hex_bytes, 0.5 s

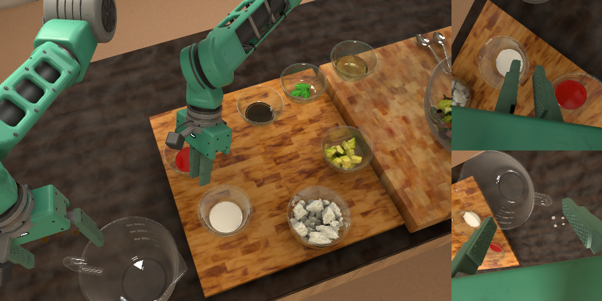R -279 632 188, 12 99 -7, -96 10 -27, 104. L -77 741 355, -12 87 -48, -65 29 70, 20. Camera 862, -3 87 50, 100 3 0

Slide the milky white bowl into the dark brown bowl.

8008008008008008000007B383F8D68168297D5CE6
